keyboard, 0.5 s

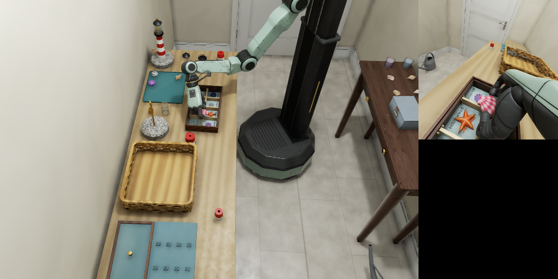R -36 1461 1339, 31 95 -3, -10 0 -99, 27, tips 23 24 129, 22 88 130, 8 54 76, -14 52 68. Base. Camera 1522, 0 79 62, 100 0 0

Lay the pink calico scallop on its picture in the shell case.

> a2 f11 w2 i1 q4 x15
